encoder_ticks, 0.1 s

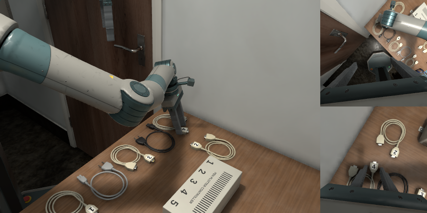R joints 57 14 -83 76 -137 83 -82, 666 -67 23, 23 -15 -96, -55 -84 0, 48. L joints 133 20 -124 129 116 -55 88, 427 77 402, 0 0 -100, 0 -100 0, 128. Torso joints 838. Camera 342 -934 763, 22 79 -57, 96 -26 0
2693,2203,1102,2912,485,2991,1119,48,3562,2277,639,3516,3370,1417,3053,128,838

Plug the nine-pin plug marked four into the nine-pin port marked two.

2691,2201,1101,2903,483,2984,1117,48,3562,2277,639,3516,3370,1417,3053,128,838
